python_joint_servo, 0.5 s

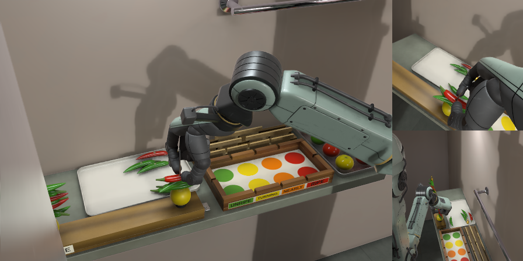R joints -25 -7 120 -17 -86 58, 488 154 791, 2 28 -96, 86 -49 -12, 5, tips 22 39 129, 24 72 130, 8 54 76, -14 51 68. Torso joints 614. Camera 167 623 1296, 43 -70 -57, -85 -53 1
arm.servo_j([-0.441, -0.117, 2.100, -0.302, -1.494, 1.006])
arm.gripper.move(0.005)
arm.move_thumb(0.022, 0.039, 0.129)
arm.move_index(0.024, 0.072, 0.130)
arm.move_middle(0.008, 0.054, 0.076)
arm.move_ring(-0.014, 0.051, 0.068)
torso.move(0.614)

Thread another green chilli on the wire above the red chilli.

arm.servo_j([-0.309, -0.044, 2.055, -0.287, -1.511, 0.674])
arm.gripper.move(0.010)
arm.move_thumb(0.022, 0.036, 0.129)
arm.move_index(0.023, 0.077, 0.131)
arm.move_middle(0.008, 0.053, 0.089)
arm.move_ring(-0.013, 0.049, 0.079)
